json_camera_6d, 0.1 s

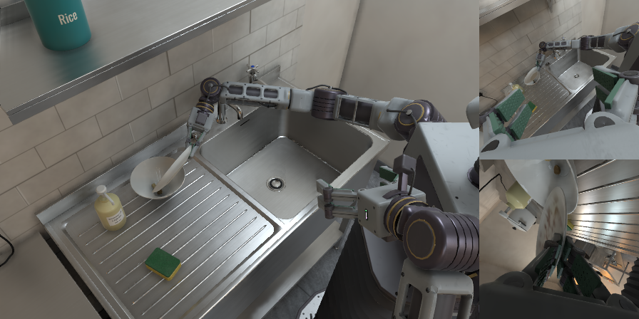R -166 -23 1285, -29 93 -23, 93 33 14, 5. L 202 48 701, -23 -23 94, 96 -19 19, 112. Camera 1414, 1 -66 -75
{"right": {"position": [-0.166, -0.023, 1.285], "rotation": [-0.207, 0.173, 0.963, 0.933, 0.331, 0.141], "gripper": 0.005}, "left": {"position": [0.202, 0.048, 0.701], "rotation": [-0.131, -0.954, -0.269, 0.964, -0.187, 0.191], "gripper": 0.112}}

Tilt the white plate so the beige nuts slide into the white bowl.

{"right": {"position": [-0.174, -0.029, 1.284], "rotation": [-0.148, 0.221, 0.964, 0.950, 0.302, 0.076], "gripper": 0.000}, "left": {"position": [0.203, 0.048, 0.701], "rotation": [-0.130, -0.954, -0.271, 0.964, -0.186, 0.191], "gripper": 0.112}}
